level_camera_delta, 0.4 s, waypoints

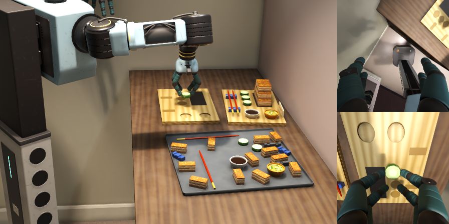R 77 714 1714, -1 100 7, -100 0 -9, 29, tips 19 -22 131, 19 23 131, -19 17 130, -19 -17 130. L -265 454 1900, 0 100 0, 65 0 -76, 112, tips 19 66 131, 19 -66 131, -19 -66 131, -19 66 131. Base. Camera 789, 1 43 90, 100 -2 0

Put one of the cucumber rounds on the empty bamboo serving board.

R483509576501501500485t500503499i500495499m500500500r500500500 L499500501500500500500 B500500500
